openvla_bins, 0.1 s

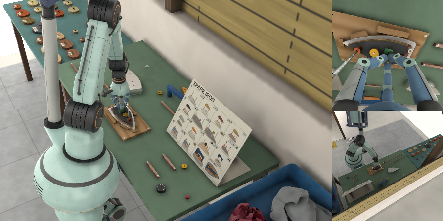R -214 -22 1889, 0 77 64, -21 -62 75, 1, tips 0 -9 146, 8 4 147, -7 4 147. Base. Camera 1246, 0 -78 -63

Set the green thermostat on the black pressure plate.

128 128 128 128 128 128 0 128 128 128 128 128 128 128 128 128 128 128 128
